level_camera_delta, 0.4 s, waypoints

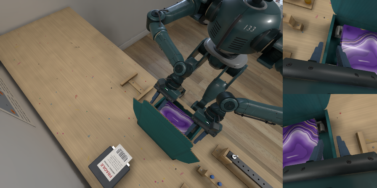R 102 640 289, -45 79 -42, -70 -2 72, 37. L 251 640 143, -42 79 -45, -72 1 69, 37. Base. Camera 710, 5 88 48, 100 -5 0

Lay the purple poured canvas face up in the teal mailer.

R505505498499499499501 L497505503501501501501 B500500500
